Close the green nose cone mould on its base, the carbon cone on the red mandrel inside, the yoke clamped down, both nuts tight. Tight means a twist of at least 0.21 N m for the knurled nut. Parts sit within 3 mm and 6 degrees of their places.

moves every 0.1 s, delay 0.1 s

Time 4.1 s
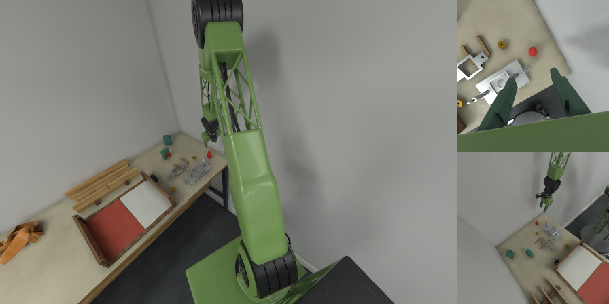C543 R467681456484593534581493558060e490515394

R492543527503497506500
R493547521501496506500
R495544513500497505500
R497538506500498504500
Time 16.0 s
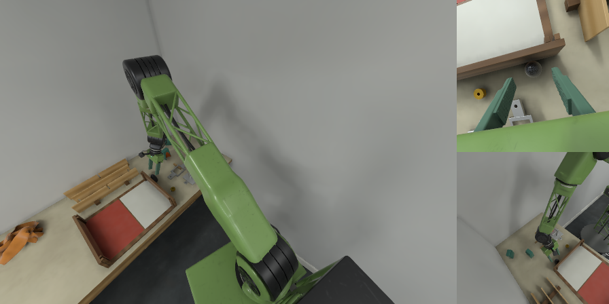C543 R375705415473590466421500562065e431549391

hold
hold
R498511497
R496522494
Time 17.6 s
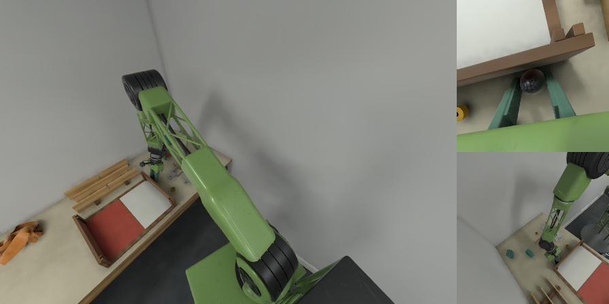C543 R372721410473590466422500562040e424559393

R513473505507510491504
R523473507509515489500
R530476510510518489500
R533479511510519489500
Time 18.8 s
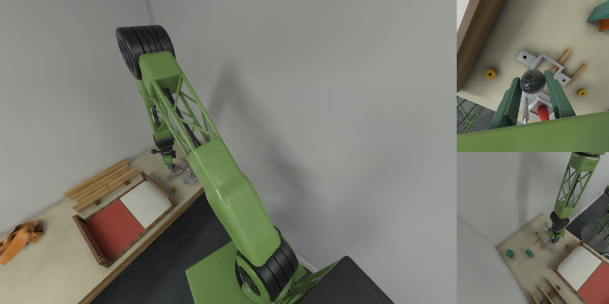C543 R408697422488599512485486598040e444526381

R541484512506524508500
R538486510504522509500
R533491508503519509500
R532493509502519509500
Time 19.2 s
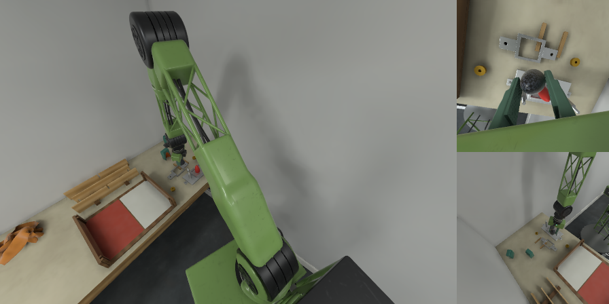C543 R422691426483596523516479597040e453521382

R534494510501520511500
R533500509499521512500
R531511507496521513500
R524519505494519513500
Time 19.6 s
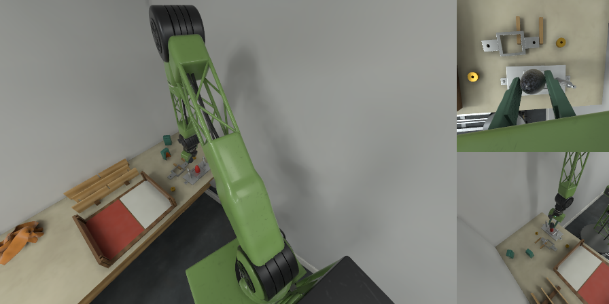C543 R436689430476592530546483587040e465519386

R513524503494514511500
R505521500496509508500
R501511499498504504500
R500503500
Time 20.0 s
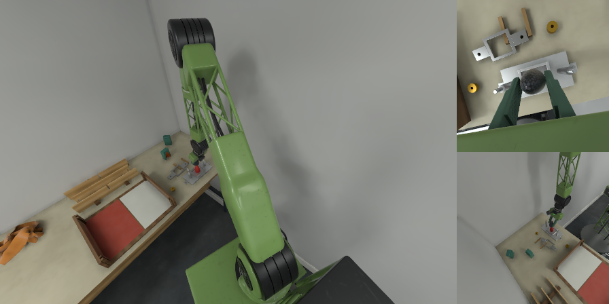C543 R443699431468590529566500575040e470527398

hold
hold
hold
R500509500
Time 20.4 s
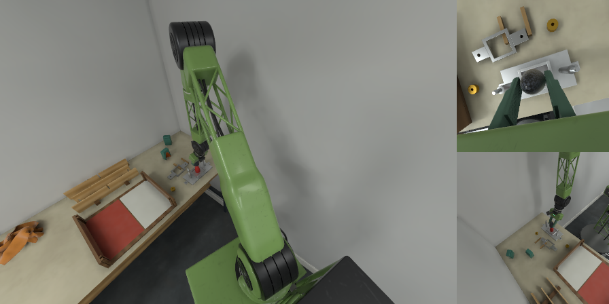C543 R443699431467590529566500575040e470528398

R500519500
R500526500
R500525500
R500522500
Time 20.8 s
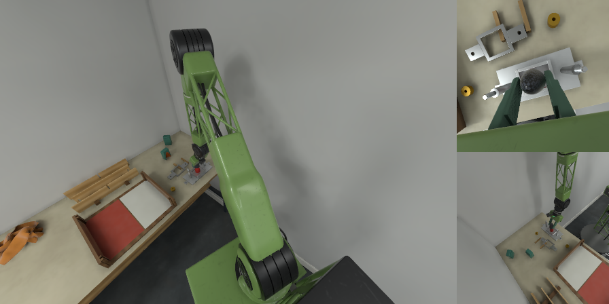C543 R443707431467590529566500575040e467536404

R500518500
R500513499
R500510500
R500510500
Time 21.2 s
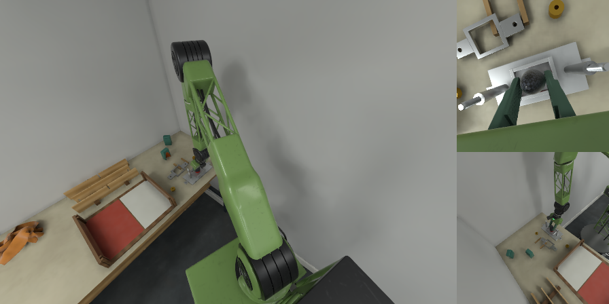C543 R443714431467590529566500575040e465542408

R500509500
R500506500
hold
hold
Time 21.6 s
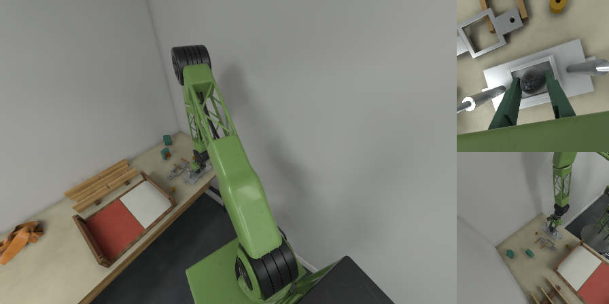C543 R443717431467590529566500575040e465545410

R500500500
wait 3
R500500500500500500514
R500500500500500500510
hold
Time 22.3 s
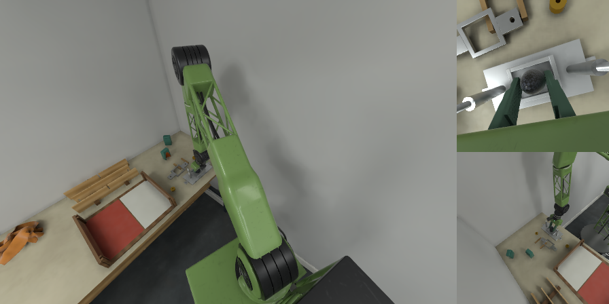C543 R443717431467590529566500575044e465544409

hold
R500495500
R500482500
R499469501501500499500
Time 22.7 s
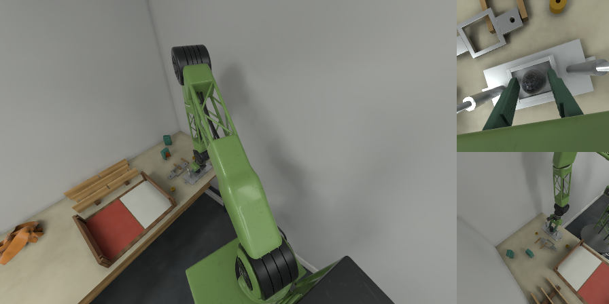C544 R443715431467590529566500575050e466541407

R498461503504499495500
R493462507507498491500
R484469513507497489500
R477477517506497490500
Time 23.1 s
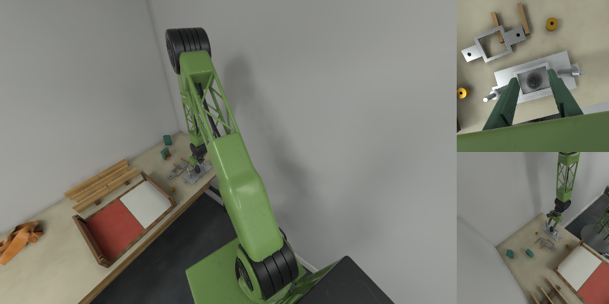C543 R441702432473590534565491576050e465530398

R472485519505497491500
R471490519503498493526
R470494518501498495500
R470497518500498496500
